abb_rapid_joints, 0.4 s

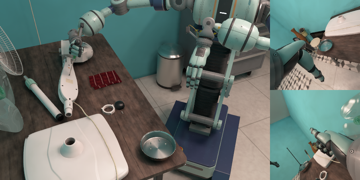R joints 13 80 -28 61 12 66 139, 502 -560 240, 29 95 -15, 93 -24 30, 0, tips 68 94 80, 22 39 60, 5 38 58, -12 34 51. L joints 92 14 -81 107 56 -99 87, 517 -41 253, 0 0 -100, -100 0 0, 96, tips 15 12 123, 21 -106 124, 4 -106 125, -13 -107 122. Torso joints 347. Camera 1496 97 982, -71 -29 -64, -38 93 0
T_ROB_R: MoveAbsJ [13.3,80.4,-28.5,60.7,11.7,66.4,139.3], vmax, fine, tool0;
T_ROB_R: g_MoveTo 0.0;
T_ROB_R: Set_thumb [67.9,93.8,79.9];
T_ROB_R: Set_index [22.3,39.2,60.4];
T_ROB_R: Set_middle [4.9,37.5,57.7];
T_ROB_R: Set_ring [-11.9,34.2,50.8];
T_ROB_L: MoveAbsJ [92.1,14.4,-80.9,106.6,56.3,-98.5,86.9], vmax, fine, tool0;
T_ROB_L: g_MoveTo 96.0;
T_ROB_L: Set_thumb [15.1,12.0,123.1];
T_ROB_L: Set_index [21.1,-105.7,124.2];
T_ROB_L: Set_middle [4.0,-106.2,125.3];
T_ROB_L: Set_ring [-12.5,-106.9,121.6];
Set_torso [346.9];

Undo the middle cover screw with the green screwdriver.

T_ROB_R: MoveAbsJ [32.1,72.9,-34.9,45.5,-8.5,85.5,150.3], vmax, fine, tool0;
T_ROB_R: Set_thumb [64.2,96.1,79.9];
T_ROB_R: Set_index [22.5,43.8,57.3];
T_ROB_R: Set_middle [5.0,43.3,52.8];
T_ROB_R: Set_ring [-12.6,39.0,46.7];
T_ROB_L: MoveAbsJ [92.1,14.2,-81.0,106.4,56.3,-98.5,86.9], vmax, fine, tool0;
